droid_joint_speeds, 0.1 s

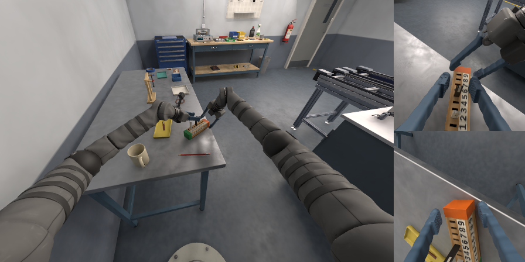R joints 70 7 -55 43 -142 83 47, 777 -51 49, 32 32 -89, -63 -64 -45, 70. L joints 59 27 -58 83 -135 54 -13, 735 23 114, 59 -58 -57, -70 -71 0, 36. Camera 103 1 582, 73 1 -68, 2 -100 0

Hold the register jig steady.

[0.04, -0.15, 0.02, -0.31, 0.05, -0.14, -0.10, 0.43, -0.05, 0.01, -0.01, 0.00, 0.00, -0.06, 0.00, 0.71]
